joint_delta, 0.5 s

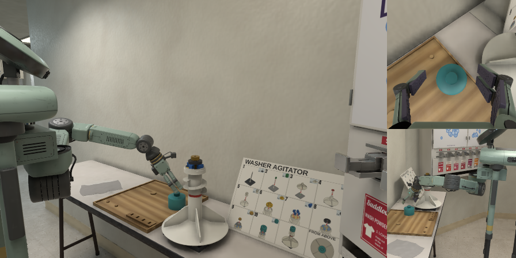R joints -72 108 94 119 84 44 -15, 757 14 859, 47 -32 -82, -56 -83 0, 100. Torso joints 597. Base. Camera 7 -867 1305, 69 71 -16, 72 -70 0

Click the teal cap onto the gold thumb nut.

R512479545504555471478500
